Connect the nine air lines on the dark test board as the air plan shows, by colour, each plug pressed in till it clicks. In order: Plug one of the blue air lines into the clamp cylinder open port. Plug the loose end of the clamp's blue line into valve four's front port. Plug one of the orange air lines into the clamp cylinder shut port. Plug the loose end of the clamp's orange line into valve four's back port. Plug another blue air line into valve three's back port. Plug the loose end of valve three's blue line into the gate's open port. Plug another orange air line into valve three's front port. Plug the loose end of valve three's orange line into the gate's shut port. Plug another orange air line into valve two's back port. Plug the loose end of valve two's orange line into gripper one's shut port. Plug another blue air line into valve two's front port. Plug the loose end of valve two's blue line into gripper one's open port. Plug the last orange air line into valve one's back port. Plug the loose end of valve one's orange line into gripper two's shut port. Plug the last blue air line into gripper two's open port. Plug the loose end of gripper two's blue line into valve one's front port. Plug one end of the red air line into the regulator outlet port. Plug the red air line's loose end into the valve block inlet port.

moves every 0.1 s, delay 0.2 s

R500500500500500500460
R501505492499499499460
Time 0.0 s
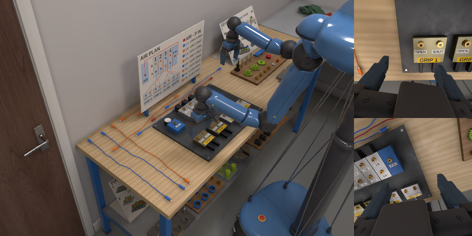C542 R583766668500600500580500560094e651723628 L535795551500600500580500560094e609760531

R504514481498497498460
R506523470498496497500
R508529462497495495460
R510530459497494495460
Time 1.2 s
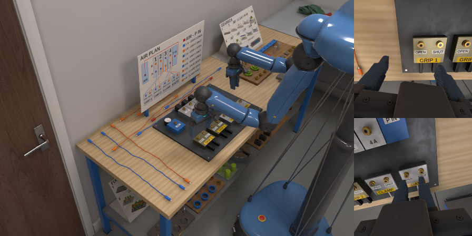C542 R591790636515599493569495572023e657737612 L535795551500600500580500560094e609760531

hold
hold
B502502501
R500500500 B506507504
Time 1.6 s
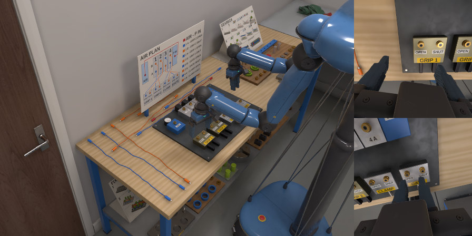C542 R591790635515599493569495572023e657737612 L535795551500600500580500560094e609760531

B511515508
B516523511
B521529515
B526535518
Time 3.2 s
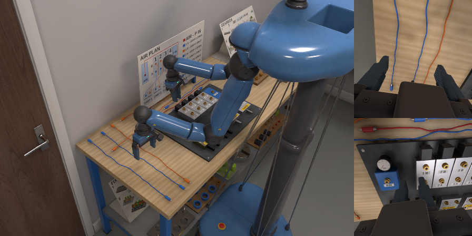C542 R508791610516599496554495584023e578737600 L469795516500600500567500574094e546760511

hold
hold
hold
hold
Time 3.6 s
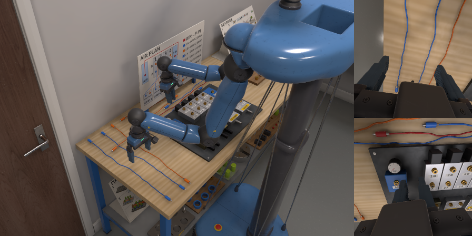C542 R500791606516599496553495585023e571737598 L463795512500600500566500575094e540760509

hold
hold
hold
L501499500
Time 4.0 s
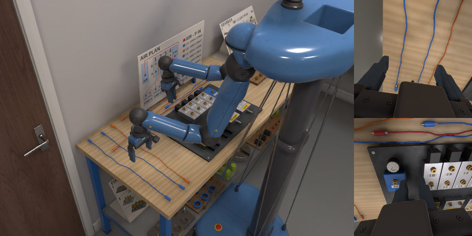C542 R501790607516599496553495585023e571737598 L464795512500600500566500575094e541760509

hold
hold
R500501500 L500501500
R500507500e500507500 L499508500e500507500
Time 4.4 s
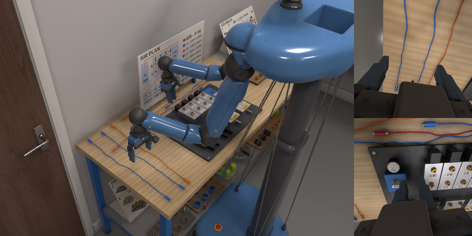C542 R501790607516599496553495585023e571737598 L464795512500600500566500575094e540760509

R500516500e500516500 L500516500e500516500
R500522500e500521500 L500521500e500521500
R500521500e500521500 L500521500e500521500
R500518500e500520500 L500518500e500520500
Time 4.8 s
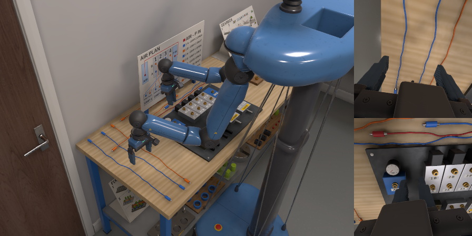C542 R501794607516599496553495585023e571741598 L464799512500600500566500575094e541763509

R500512500e500515500 L501512500e499515500
hold
hold
hold
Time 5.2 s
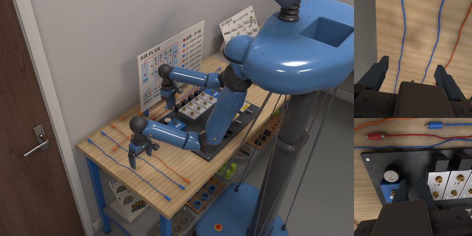C542 R501802607516599496553495585023e571749598 L464807512500600500566500575094e541771509

R501500500
hold
R504501506502497500500
R512503518505492502500
R521503532508487503500
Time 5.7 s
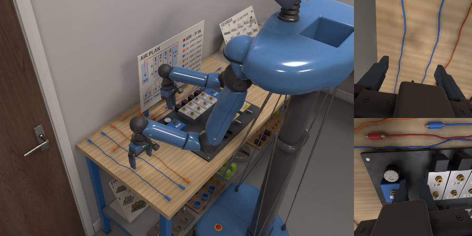C542 R501802607516599496553495585023e571749598 L464807512500600500566500575094e541771509

R529503543511483502500
R535501549512481500500
R540500553511480497500
R543499554510481495500
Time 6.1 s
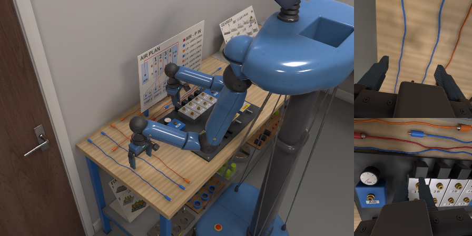C542 R509803619512599510537486592023e580756599 L464807512500600500566500575094e541771509

R544499554509482494500
R545499553507482492500
R546499552506483490500
R547499551505483489500
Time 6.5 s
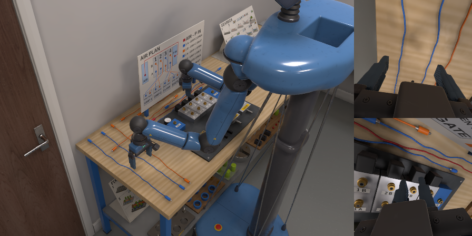C542 R528803643512595527508471596023e595764602 L464807512500600500566500575094e541771509

R547500551504483488500
R546501551503483487500
R545501552502483485500
R543501554502482484500
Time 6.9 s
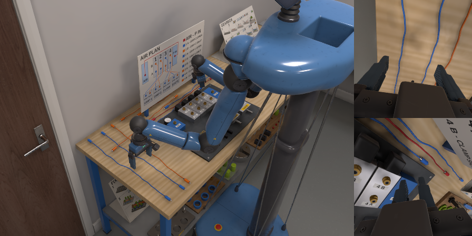C542 R549803665518591538478466592023e605768604 L464807512500600500566500575094e541771509

R540501557502481482500
R535501559503481481500
R528500559504481481500
R520499557504481481500
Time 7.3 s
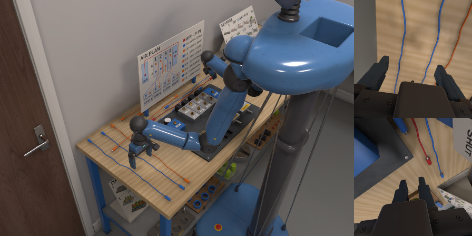C542 R566803685527586545451472583023e610769609 L464807512500600500566500575094e541771509

R512499553505483481500
R506503547505485484500
R501507539503487487500
R499511529502490491500
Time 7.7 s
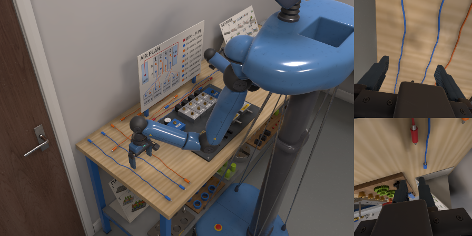C542 R578803713537572559422489562023e608766618 L464807512500600500566500575094e541771509

R499514519502493495500
R500512510
R499506504
R499501501500499500500
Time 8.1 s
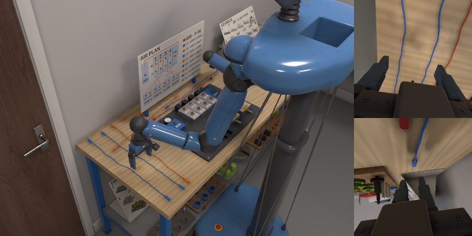C542 R578808726538565566413500549023e605762624 L464807512500600500566500575094e541771509

hold
hold
R504506508
R508512517
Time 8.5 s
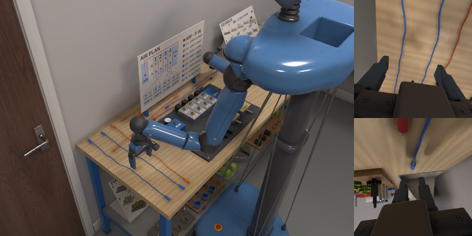C542 R578810727537564567412500548023e605762625 L464807512500600500566500575094e541771509

R509515521
R509517519
R507518515
R505517511
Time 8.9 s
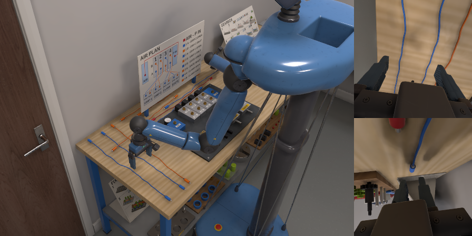C542 R581814733537564567412500548023e604759630 L464807512500600500566500575094e541771509

R503513506
R502509503
R500505501
hold
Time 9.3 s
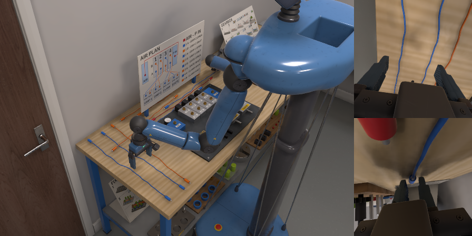C542 R583822738537564567412500548023e602754636 L464807512500600500566500575094e541771509

R500503500500500500500
hold
R500503500500500500476
hold
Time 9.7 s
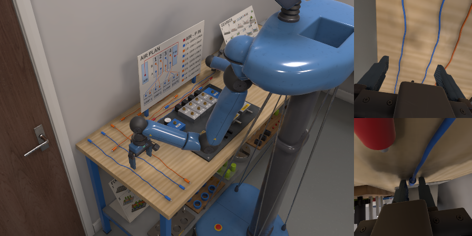C542 R584822738537564568412500548023e602754637 L464807512500600500566500575094e541771509

hold
hold
hold
hold
